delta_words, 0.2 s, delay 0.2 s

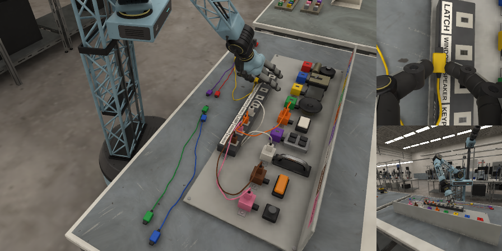R 292 702 1026, 40 85 35, 85 -20 -48, 15, tips 0 -21 176, 30 95 176, 0 18 178, -30 102 173. Base. Camera 773, 0 69 72, 100 0 0

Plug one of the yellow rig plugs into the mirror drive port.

R right 1 down 8 tipaway 10 ccw 3 tipright 6 close 15t500507498i500500500m500489496r500495502 B500500500
